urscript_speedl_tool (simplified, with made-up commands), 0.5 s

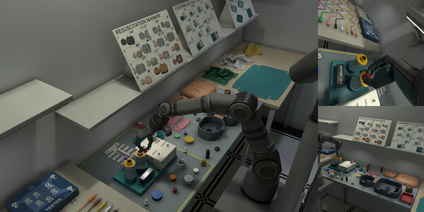R -66 843 943, 1 100 0, -99 1 -12, 11, tips 13 27 104, 20 52 105, 5 51 105. Base. Camera 1018, 0 55 84, 100 0 0

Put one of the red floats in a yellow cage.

speedl(in_tool([-0.020, 0.020, 0.024, -0.01, 0.00, 0.05]), a=5)
rq_move(255)
set_thumb([0.000, 0.000, 0.000])
set_index([0.000, 0.000, 0.000])
set_middle([0.000, 0.000, 0.000])
set_base([0.000, 0.000, 0.000])
